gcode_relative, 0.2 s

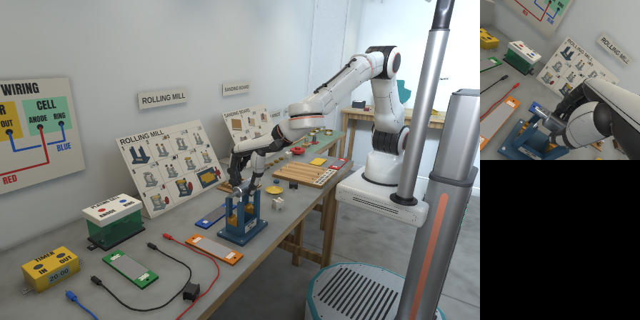R 273 644 157, 16 1 -99, 98 14 16, 29, tips 20 44 180, 32 95 181, 5 95 181, -17 115 173, -38 129 154. Base. Camera -262 1239 527, 64 -69 -33, -73 -68 0

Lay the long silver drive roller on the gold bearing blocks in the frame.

G91 G1 X-0.2 Y0.3 Z-12.1 A0.0 B0.0 C0.0 S14.5
